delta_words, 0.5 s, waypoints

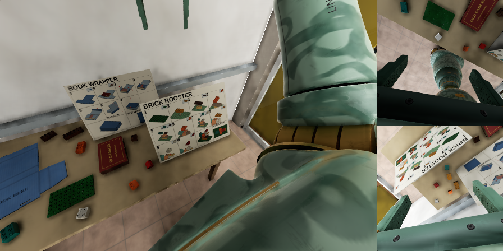R -70 82 480, 0 100 0, -100 0 -4, 110. L -414 154 85, 0 100 0, 75 -1 66, 110. Base. Head -41 49. Camera 593, 0 75 66, 100 0 0

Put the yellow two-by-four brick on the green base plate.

R right 0 L right 0 B503453585
